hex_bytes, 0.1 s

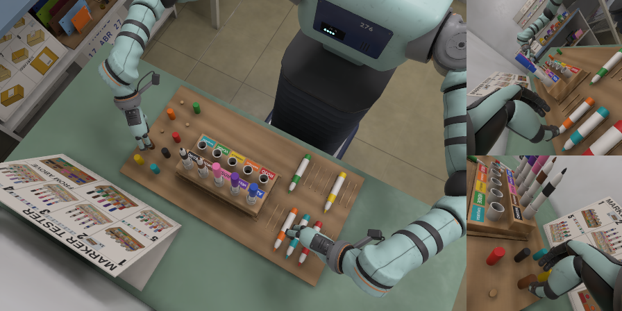R -250 844 359, 1 100 0, 17 0 -99, 30, tips 13 18 105, 18 60 105, 4 61 105. L 148 810 83, -15 99 9, 85 17 -49, 27, tips 12 -19 105, 17 -59 105, 3 -59 105. Base. Camera 922, -2 94 34, 100 2 0

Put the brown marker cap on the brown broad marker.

800800800800800800A08800800800800800800800800800800800800800800800ABE800800800800800800800800800800800800
